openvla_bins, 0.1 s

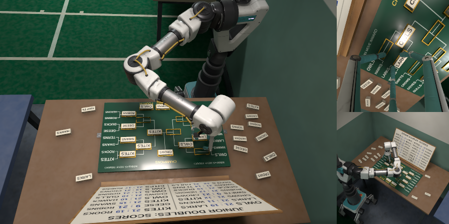R 162 135 963, -6 50 86, -9 -86 49, 48, tips 0 -31 199, 26 15 200, -26 15 199. Base. Camera 1743, 8 -50 -87

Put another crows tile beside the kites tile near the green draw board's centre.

146 133 127 128 127 126 69 128 128 128 128 128 128 128 128 128 128 128 128
